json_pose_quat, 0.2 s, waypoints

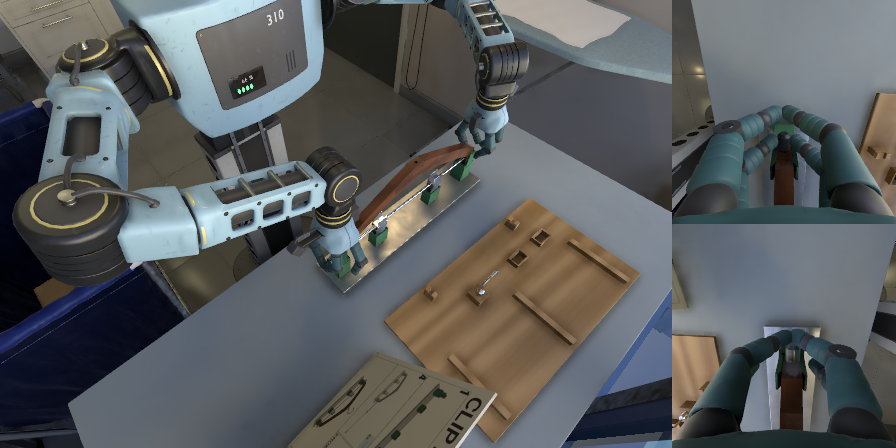R 396 -84 78, 7 -9 -99, -100 1 -7, 0, tips 19 2 129, 19 13 132, -19 36 131, -19 -37 131. L 390 364 83, 0 12 -99, 100 0 0, 0, tips 19 4 131, 19 -9 130, -19 -14 131, -19 14 131. Base. Camera 655 -276 682, -45 34 -83, 66 75 -4
{"right": {"position": [0.396, -0.084, 0.078], "rotation": [0.007, 0.702, -0.710, 0.054], "gripper": 0.000, "thumb": [0.019, 0.002, 0.129], "index": [0.019, 0.013, 0.132], "middle": [-0.019, 0.036, 0.131], "ring": [-0.019, -0.037, 0.131]}, "left": {"position": [0.390, 0.364, 0.083], "rotation": [0.043, -0.706, -0.706, -0.042], "gripper": 0.000, "thumb": [0.019, 0.004, 0.131], "index": [0.019, -0.009, 0.130], "middle": [-0.019, -0.014, 0.131], "ring": [-0.019, 0.014, 0.131]}, "base": [0.000, 0.000, 0.000]}

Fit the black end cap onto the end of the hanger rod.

{"right": {"thumb": [0.019, 0.008, 0.125], "index": [0.019, 0.006, 0.130], "middle": [-0.019, 0.037, 0.131]}, "left": {"position": [0.390, 0.363, 0.083], "thumb": [0.019, 0.004, 0.130], "index": [0.019, -0.007, 0.129], "middle": [-0.019, -0.007, 0.129], "ring": [-0.019, 0.009, 0.129]}}
